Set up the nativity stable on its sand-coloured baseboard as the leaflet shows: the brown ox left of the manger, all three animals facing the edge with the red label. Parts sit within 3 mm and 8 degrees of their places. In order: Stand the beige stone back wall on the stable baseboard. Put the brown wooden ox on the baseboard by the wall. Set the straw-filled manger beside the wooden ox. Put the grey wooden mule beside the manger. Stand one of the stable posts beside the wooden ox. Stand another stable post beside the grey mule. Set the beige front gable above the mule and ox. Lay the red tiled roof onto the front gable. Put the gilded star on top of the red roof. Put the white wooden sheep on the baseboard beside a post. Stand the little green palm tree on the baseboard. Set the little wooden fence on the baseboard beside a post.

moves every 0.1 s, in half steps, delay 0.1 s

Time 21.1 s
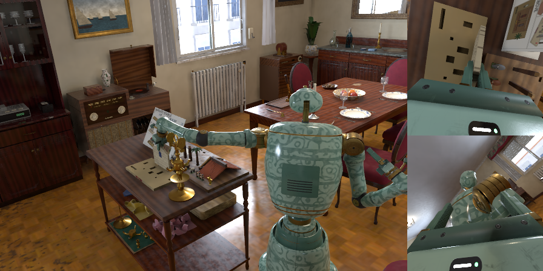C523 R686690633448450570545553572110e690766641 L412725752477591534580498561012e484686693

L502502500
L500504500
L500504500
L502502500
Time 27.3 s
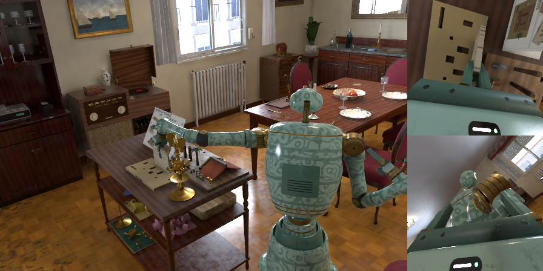C523 R687690632448450570545553572110e690766641 L412726751477591534580497560012e484686693

L496504498
L494504501
L494504503
L494504505
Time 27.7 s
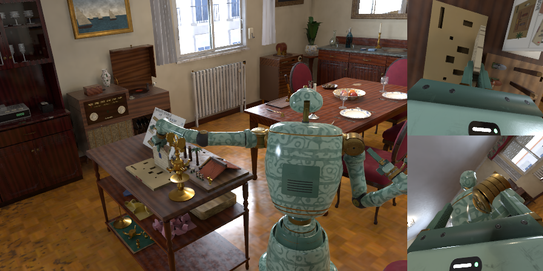C523 R687690632448450570545553572110e690766641 L412726751478591535580496560012e484686693

L494504505
L494504505
L493506507
L493506509
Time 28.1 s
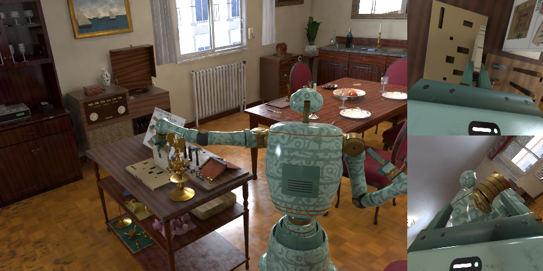C523 R687690632448450569545553572110e690766641 L412726751478591535580497560012e484686695

L493506511
L493506513
L497506508
hold
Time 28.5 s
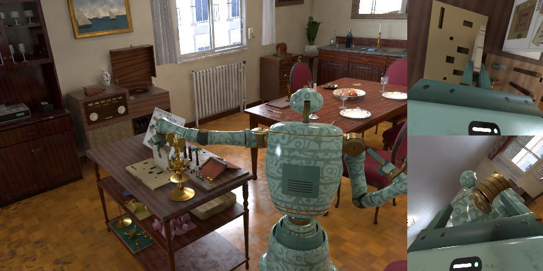C523 R687690632448450569545553572110e690766641 L412726752478592533580497560012e484686696

L497506506502500500500
hold
hold
hold
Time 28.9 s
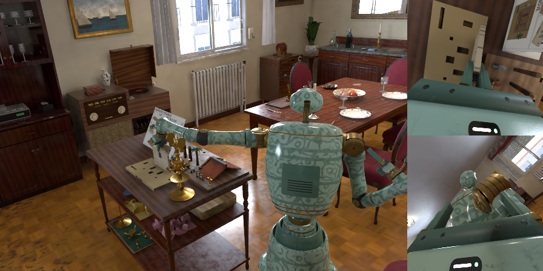C523 R687690632448450569545553572110e690766641 L412726752478592533580497560012e484686696

L495504509
L495502511
L497500512
L499500512
L501504510
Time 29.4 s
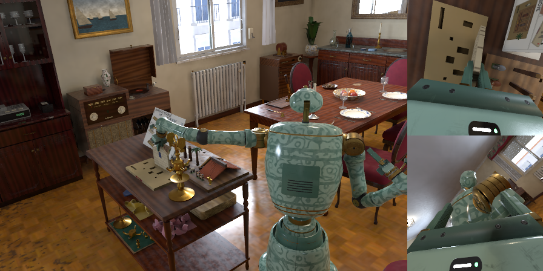C523 R687690632448450570545553572110e690766641 L412725753478592532579498561012e485685697

L501504506
L503504506504502500500
L505504508
L505504508
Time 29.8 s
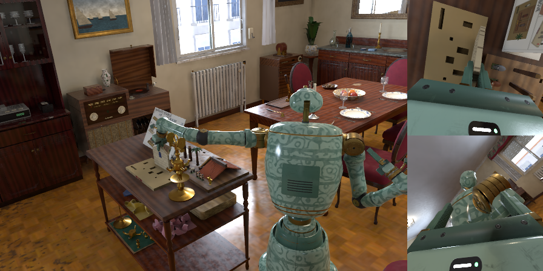C523 R687690632448450569545553572110e690766641 L412725753477592533579498561012e484686695

L505504506
L507504505
L508504503
L504504504
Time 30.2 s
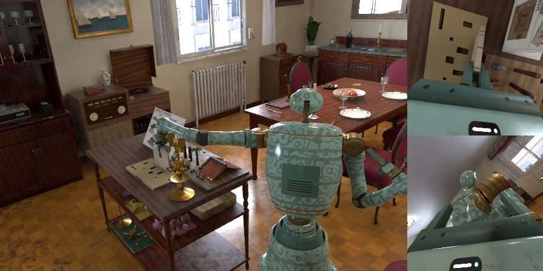C523 R687690632448450570545553572110e690766641 L412726753476591533580499561012e484686693

L500504504502498496500
L501504506502496496500
L500506504
L500508504502500496500
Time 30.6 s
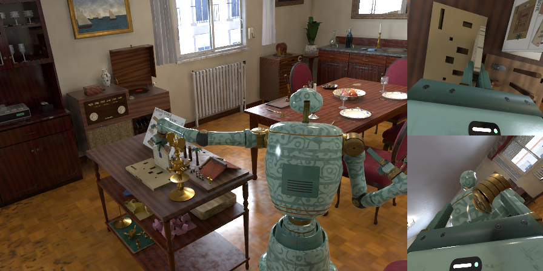C523 R687690632448450570545553572110e690766641 L412726752476591533579499561012e484686693

L502508502502504496500
L502506504500508496500
hold
L502506504
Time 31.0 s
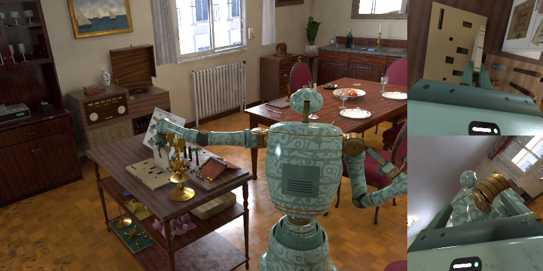C523 R687690632448450569545553572110e690766641 L412726752477591535580498559012e484686693

L504506504500500498500
L506506503
L506506503
L506506501
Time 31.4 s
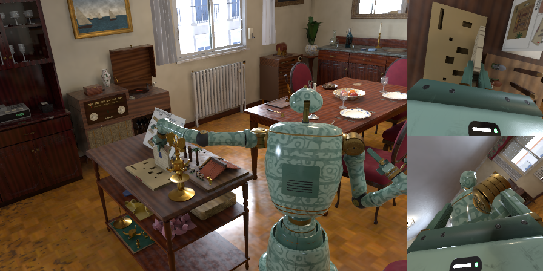C523 R687690632448450569545553572110e690766641 L412726752476591534580499560012e484686692

hold
L504504500
L504504500
L504504498
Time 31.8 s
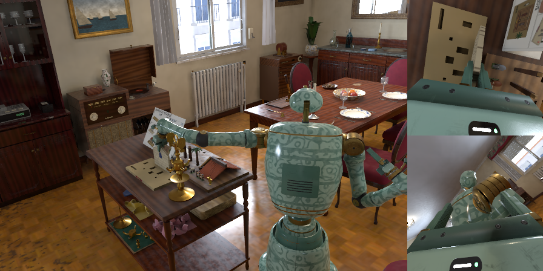C523 R687690632448450570545553572110e690766641 L413726752476591534580499560012e484686692

L504504496
hold
L502504496
L500504496
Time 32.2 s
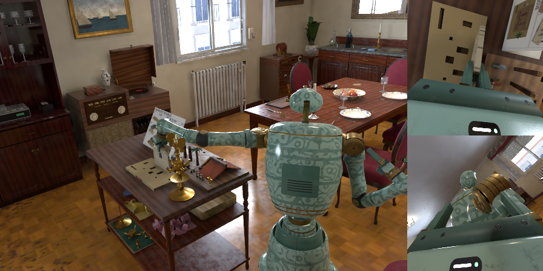C523 R687690632448450570545553572110e690766641 L413726752476591535580498560012e484686692

L498504496
L498504496
L498504496
L496504498
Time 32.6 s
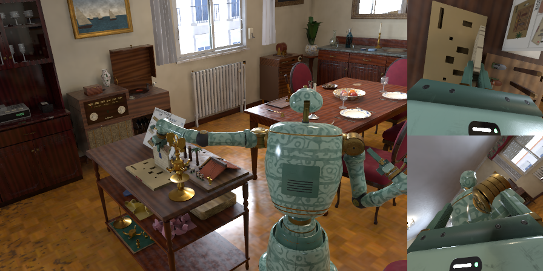C523 R687690632448450570545553572110e690766641 L412726751477591535580497560012e484686692

L496504500
L496504502
L494506505
L497506506
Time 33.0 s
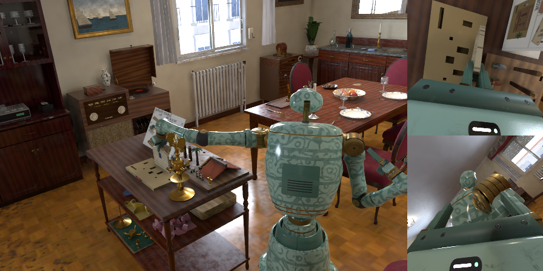C523 R687690632448450570545553572110e690766641 L412726751478591535580496560012e484686694

L497506508
L497506508
L499506510
hold
